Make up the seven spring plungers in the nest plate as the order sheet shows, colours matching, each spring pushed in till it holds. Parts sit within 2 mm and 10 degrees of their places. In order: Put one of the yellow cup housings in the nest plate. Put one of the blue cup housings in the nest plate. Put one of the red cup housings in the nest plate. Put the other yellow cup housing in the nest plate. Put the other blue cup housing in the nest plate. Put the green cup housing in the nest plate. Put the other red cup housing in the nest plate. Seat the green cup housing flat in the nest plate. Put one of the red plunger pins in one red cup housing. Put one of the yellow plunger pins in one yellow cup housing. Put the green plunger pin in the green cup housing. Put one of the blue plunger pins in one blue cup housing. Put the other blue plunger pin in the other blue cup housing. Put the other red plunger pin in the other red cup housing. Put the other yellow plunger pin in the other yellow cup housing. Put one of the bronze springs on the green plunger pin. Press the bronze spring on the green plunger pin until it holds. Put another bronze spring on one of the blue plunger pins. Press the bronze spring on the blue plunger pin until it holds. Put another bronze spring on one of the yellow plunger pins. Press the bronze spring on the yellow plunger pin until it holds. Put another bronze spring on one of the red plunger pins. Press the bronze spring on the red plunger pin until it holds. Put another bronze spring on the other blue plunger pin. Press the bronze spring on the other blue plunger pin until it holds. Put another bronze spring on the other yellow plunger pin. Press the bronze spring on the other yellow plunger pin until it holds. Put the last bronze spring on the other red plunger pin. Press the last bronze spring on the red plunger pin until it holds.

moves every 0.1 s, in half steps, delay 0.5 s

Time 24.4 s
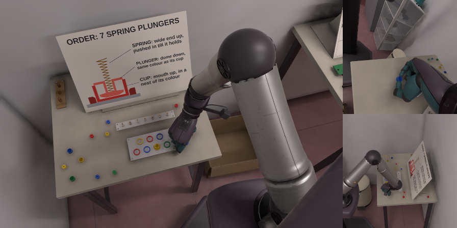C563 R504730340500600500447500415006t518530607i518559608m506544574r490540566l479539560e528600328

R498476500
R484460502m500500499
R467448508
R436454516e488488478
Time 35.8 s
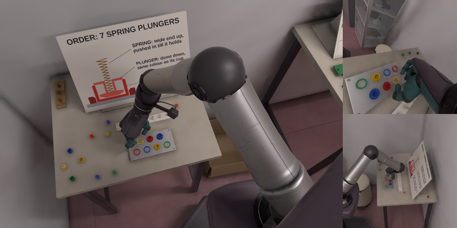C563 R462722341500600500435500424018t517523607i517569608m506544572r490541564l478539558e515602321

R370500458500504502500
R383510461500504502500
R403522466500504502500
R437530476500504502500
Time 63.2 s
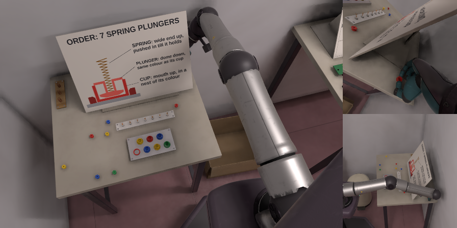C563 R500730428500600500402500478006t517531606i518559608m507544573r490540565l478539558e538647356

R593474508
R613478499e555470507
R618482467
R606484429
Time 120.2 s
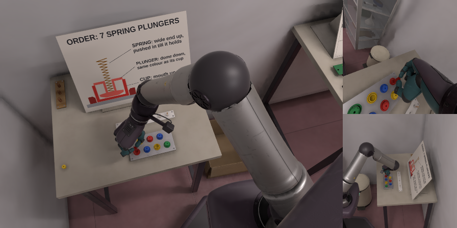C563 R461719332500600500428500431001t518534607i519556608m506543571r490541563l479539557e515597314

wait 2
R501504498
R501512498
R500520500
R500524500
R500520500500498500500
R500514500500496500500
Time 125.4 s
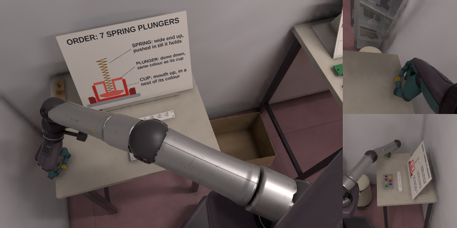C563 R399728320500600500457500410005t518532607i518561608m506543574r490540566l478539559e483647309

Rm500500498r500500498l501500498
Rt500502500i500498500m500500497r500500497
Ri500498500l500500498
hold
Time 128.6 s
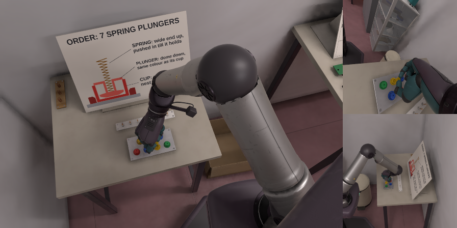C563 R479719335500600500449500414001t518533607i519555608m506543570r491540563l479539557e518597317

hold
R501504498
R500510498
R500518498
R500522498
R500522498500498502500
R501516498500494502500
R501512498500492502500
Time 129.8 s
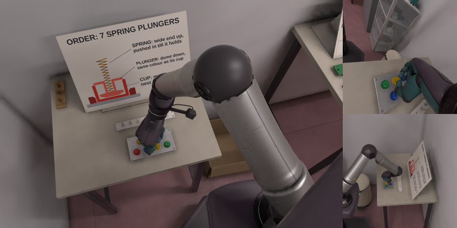C563 R478723335500600500450500414001t518533607i519555608m506543570r491540563l479539557e517599319

hold
hold
hold
R502498500i500499500
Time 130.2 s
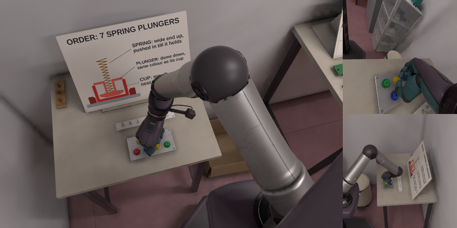C563 R478725335500600500454500411001t518533607i519555608m506543570r491540563l479539557e516601320

R502498501t500499500i500501500
R504496501t500496500i500503500
R505490503t500494500i499506500
R506482507502502500500i499509499m500500502r500500501l500500501
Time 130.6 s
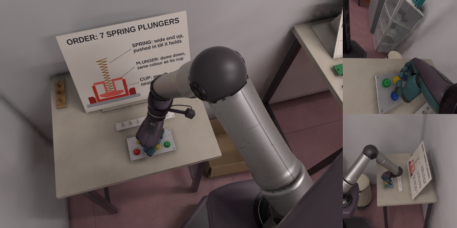C563 R478725335500600500455500411001t518533607i519555608m506543570r491540563l479539557e515601320

R510476524503510503500t500499500r500500502l500500502
R515476544505518505500m500500502
R524482570506524509500m500500502r500500502l500500502
R531490591506526509500e536504537
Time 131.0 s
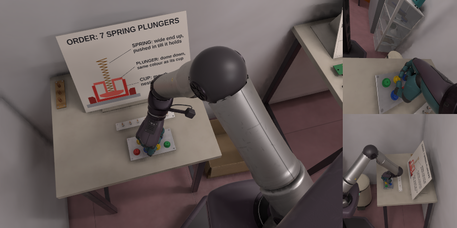C563 R479725336500600500455500411004t518531607i519557608m506543570r491540563l479539557e515601320

R534494605506528509500
R537498608506528509500
R535500599506528509500m500500501
R529500584506526509500
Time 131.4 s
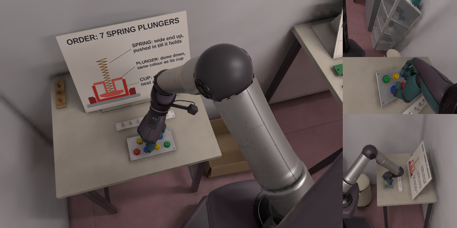C563 R480722340499600502450501413011t518528607i518565607m506543572r491540565l479539558e517600320

R521504561506518507500
R514508540
R510506522
hold
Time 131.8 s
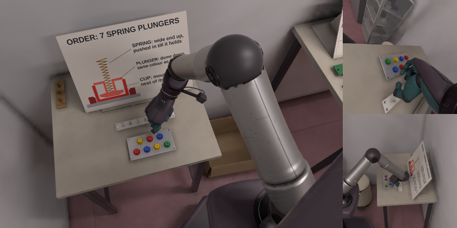C563 R485721357494600505437501422011t518529607i518566607m506543574r491540566l479539559e523601326

hold
hold
hold
R501500498
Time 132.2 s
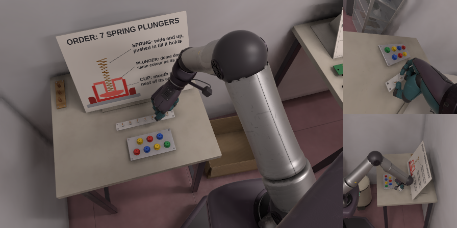C563 R488722367492599508430500428011t518529607i518566607m506543574r491540566l479539560e526603331

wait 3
R501504498t500505500i500496501
R500510500
R500514500t500502500i499500500
R500516500t500500499i500499499m500500498r499500499l500500499
R500510498t500501500i500498500m500501500r499500500l501500500
Rt500499499i500497499m500500499
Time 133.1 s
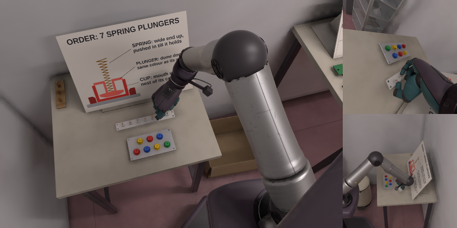C563 R488722368491599509430500429011t518529607i518566607m506543574r491540566l479539560e526604331

Ri500497499m500500499r500500499l500500499
Rt500500499i500499500m500500501r501500500l500500501
Rt500501500i500499500m500500499r500500499l500500499
Rr500500498l500500499
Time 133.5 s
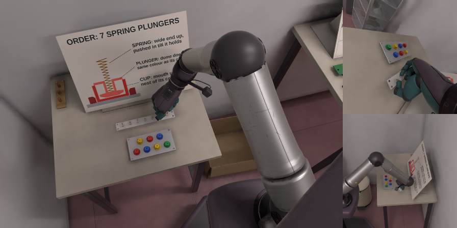C563 R488725368492599509430500429006t518532607i518563608m506543574r490540566l478539559e526605332

Rt500501501i500500501m500500501r500500501l500500501
Ri500500501l500500501
hold
Ri500500499
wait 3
R502500500t500504500i500495501
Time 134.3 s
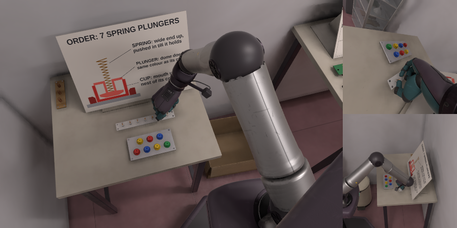C563 R488725368492599509430500429003t518533606i518561608m507543574r490540566l478539560e526606333

R502500500498500500500
Rt500504500i501495500
Ri501494499
hold
Rt500502500
Rt500499499i500499499
Rm500500498r500500498l501500499
Rt500501499i500497499m500500497l501500498
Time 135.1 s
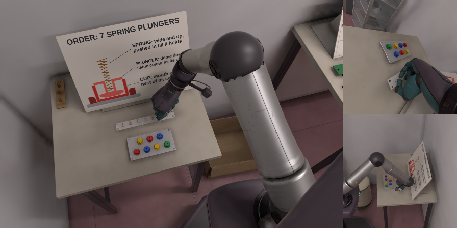C563 R488725368491599508430500429000t518537607i518556608m507543574r490540566l478539560e526606333

Rr500500497
R501496498m500500498r500501498l500501498
R501492498
R501488498
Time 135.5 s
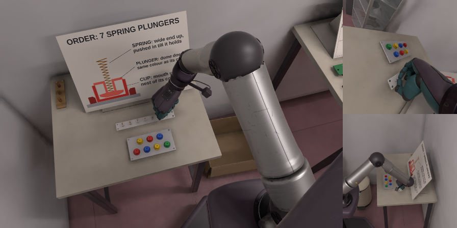C563 R488726368491599508430500429000t518538607i519553608m507543574r490540566l478539560e526606333

R501482498
R501474496
R501466489502500500500
R501466471501500498500
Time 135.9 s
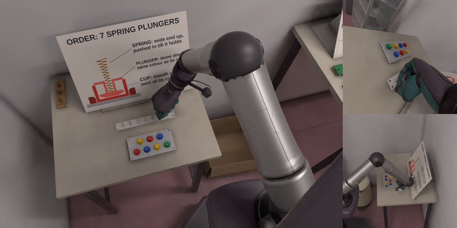C563 R488726368491599508430500429000t518537607i519552608m507543571r490540563l479539557e526606333

R500472449503500495500
R500480424503500495500
R499488405503500495500
R499494395503500495500
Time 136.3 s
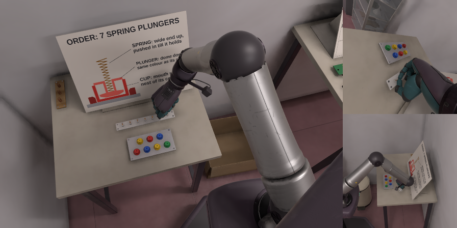C563 R488723368491599508430500429000t518537607i519551608m507543571r490541563l479540557e526604332

R499498397503500495500
R502500409505500495500
R502500423505500495500
R501502444503500495500
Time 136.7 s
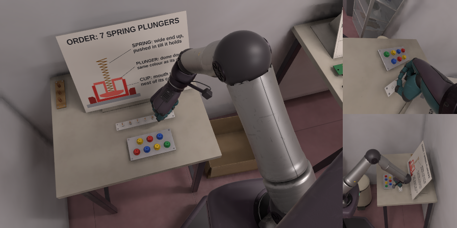C563 R487719361493599509430502429000t518537607i519551608m507543571r490541563l479540557e526599326

R501504463503500495500
R501504477
hold
hold
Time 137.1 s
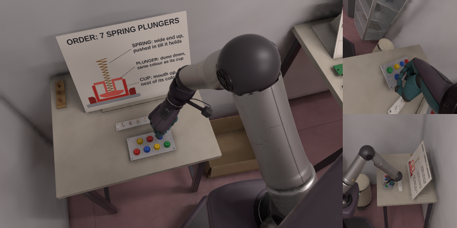C563 R487718345496599511430505429000t518537607i519551608m507543571r490541563l479540557e526592317

R501500498
hold
hold
hold
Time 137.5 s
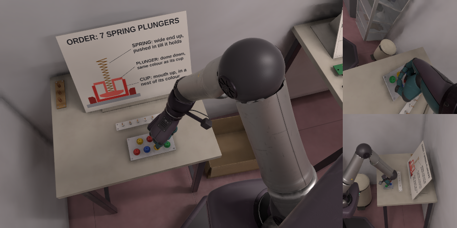C563 R487719338499599513430509429000t518537607i519551608m507543571r490541563l479540557e526590314

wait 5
R503500497
R503502497
R505506497
R505508497
R503508497
R502506500
R500504500
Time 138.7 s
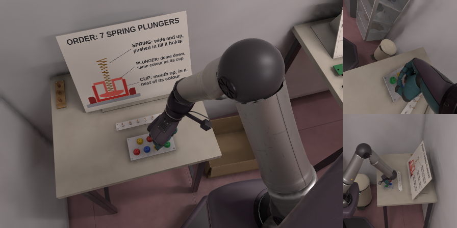C563 R487719338499599513430509429000t518537607i519551608m507543571r490541563l479540557e526590313

R500502500
R500502498
hold
R502500500
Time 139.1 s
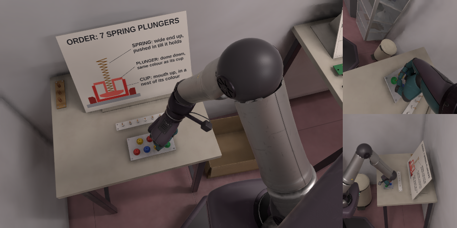C563 R488721337499599513430509429000t518537607i519551608m507543571r490541563l479540557e525590314

hold
hold
R502500500
hold
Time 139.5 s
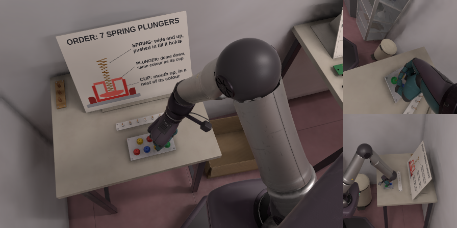C563 R487721338499599513430509429000t518537607i519551608m507543571r490541563l479540557e525591315

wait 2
R501500498e505500503
R501502498e505502505
hold
R501502498
R501502498
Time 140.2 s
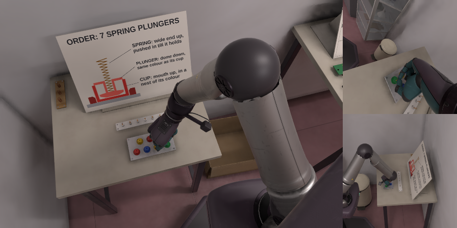C563 R487722338499599513430509429000t518537607i519551608m507543571r490541563l479540557e525591315

hold
hold
hold
R504496499t500501499
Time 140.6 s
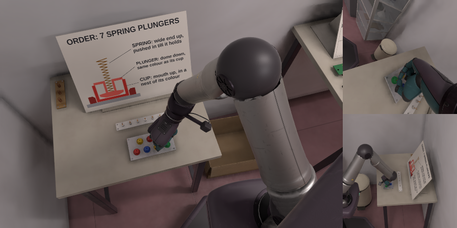C563 R487722338499599513430509429000t518537607i519551608m507543571r490541563l479540557e525591315

R504492499498500500500i500499500
R510492506491500504500t500499500i500501500
R513494511483500508500t500497500i499504500
R516496515474500513500t500494501i499506500
R516498515470500513500t500497500i499508500m500500502r500500502l500500501
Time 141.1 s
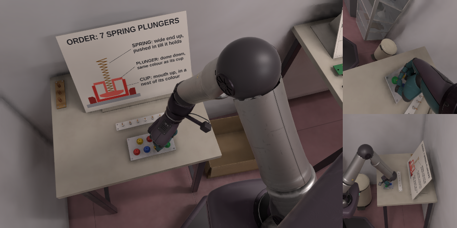C563 R487722338499599513430509429000t518537607i519551608m507543571r490541563l479540557e525592316

R511500510476500510500
Rm500500502l500500502
R502502500m500500502r500500502
R503506497l500499501
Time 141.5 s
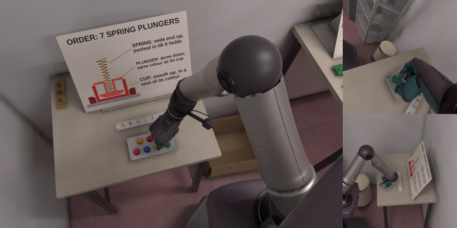C563 R488722339497600508430503429000t517535607i519554608m507543571r490541563l479540557e526592317

R501508498r500499501
R502510500l500499501
R502510500
R502510500
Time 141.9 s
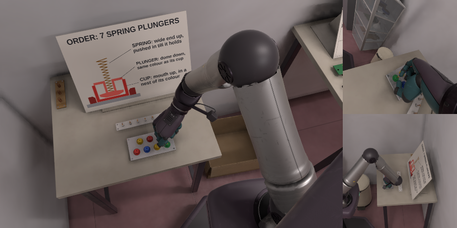C563 R489722340491600496430491429004t517533607i518560608m507543573r490541565l479540558e528596324

R501508498
R501506498
R501504498
Ri500501500
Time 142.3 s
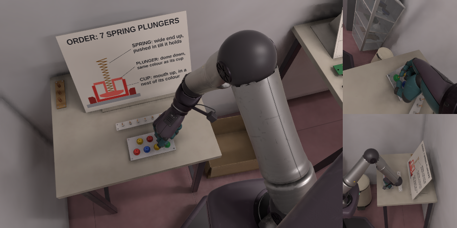C563 R490723340491599495430490429004t517533607i518560608m507543574r490540566l478539559e527597325

hold
hold
R502498500
R502494500i499501502
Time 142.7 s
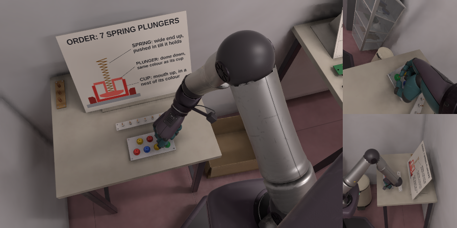C563 R489724340491599495430490429004t517533607i518560607m507543574r490540566l478539560e527598326

R502486500
R502480500
R499480506502500501500i500501501
R494484518504500501500
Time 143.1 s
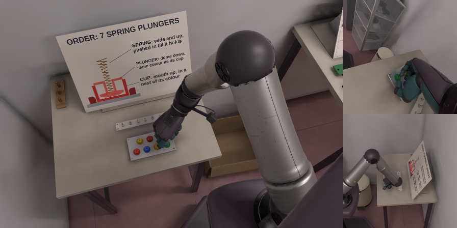C563 R489724340491599495430490429004t517533607i518560606m507543574r490540566l478539560e527598326

R487490540508500500500i500500499
R480494563512500499500i500499499
R472498587512500499500
R468500603515500501500
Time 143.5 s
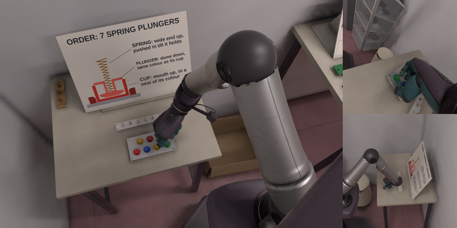C563 R489723340491600495430490429004t517533607i518561608m507543574r490540566l478539560e527597325

R468506603514502499500
R472512589512502499500
R482520560508500500500
R490524533506500501500
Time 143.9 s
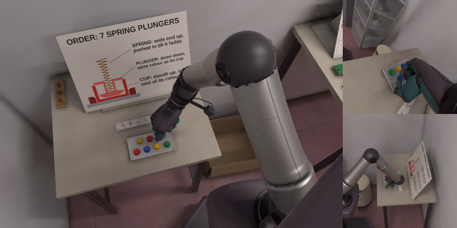C563 R487721347491600500430494429004t517533607i518561608m507543574r490540566l478539560e527597325

R498518515
hold
hold
hold
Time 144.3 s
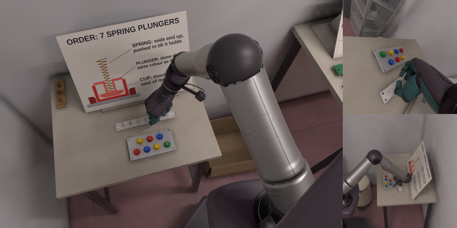C563 R482722363492599506430499429004t517533607i518561608m507543574r490540566l478539560e524603329

R501500498
hold
hold
hold
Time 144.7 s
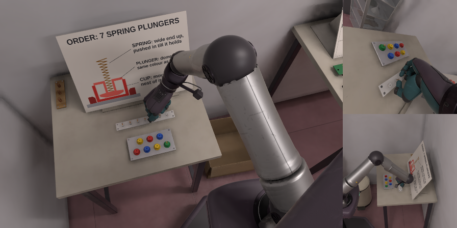C563 R481725366492599508430500429004t517533607i518561608m507543574r490540566l478539560e522607331

hold
hold
R500498498
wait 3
Rt500505500i501495500
hold
Ri501495500
Ri500495500
Ri500495500
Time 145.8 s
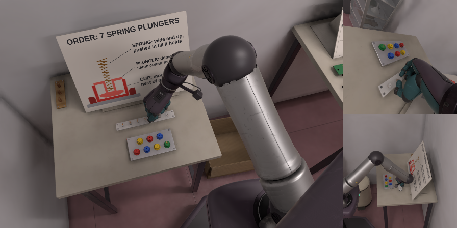C563 R481725366492599508430500429004t517533607i518561608m507543574r490540566l478539560e522607331

Rt500501500
Rt500504500
Rt500501499i500498499l501500499
Rm499500498r500501498l501500498
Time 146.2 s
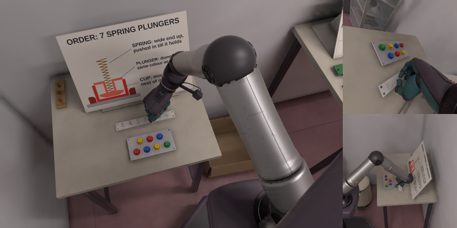C563 R481726366492599508430500429000t518537607i519555608m507543574r490540566l478539560e522607331

hold
R502496500m500500497r500500498l500501498
R502494500r499500498
R502488500
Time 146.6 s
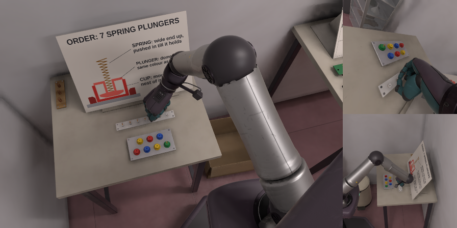C563 R481725366492599508430500429000t517538607i519553609m507543574r490540566l478539560e522607331

R501482498
R501474494
R501468489
R501466471501500498500
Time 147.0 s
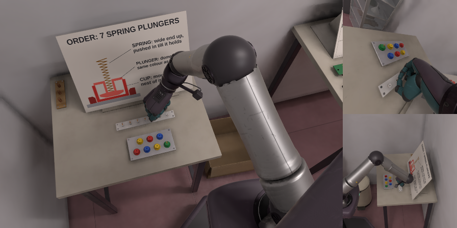C563 R481725366492599508430500429000t517537607i519552608m506543571r491540564l479539557e522607331

R502472450503500495500
R500480426505500495500
R502490415505500495500e505458453
R502496415504500493500e504464458
